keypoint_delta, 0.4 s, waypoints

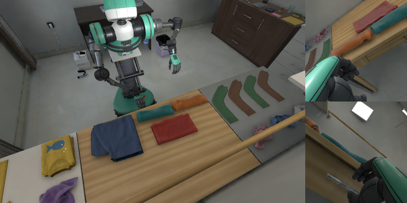R -64 1007 700, 38 43 -82, 17 -90 -39, 30, tips 16 26 124, 21 69 125, 4 72 125, -13 73 122, -28 75 109. L 172 817 957, -8 100 -4, -44 0 90, 46, tips 15 -16 125, 21 -77 125, 4 -77 125, -13 -77 121, -27 -80 109. Base. Camera 1738, 1 80 61, 100 -1 0

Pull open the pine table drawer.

R512515471498507502501495497t499495501i500503500m500500500r500500500l500500500 L500500500498500504502500496t500500500i500500500m500499500r500500501l500500500 B500500500
